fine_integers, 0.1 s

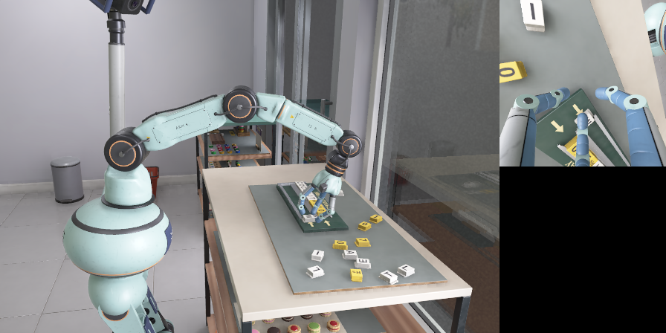R 556 -132 84, -39 7 -92, -42 88 24, 46, tips 0 -31 146, 27 15 147, -27 15 146. Base. Camera 107 -1355 658, 19 93 -31, 98 -19 1
55550,-13153,8441,6641,-26843,-2307,4562,0,-3091,14639,2656,1537,14667,-2683,1520,14612,0,0,0

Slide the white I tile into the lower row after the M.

54684,-18814,7924,6950,-28329,-1837,4612,0,-3088,14643,2685,1560,14634,-2718,1529,14621,-3,1,1
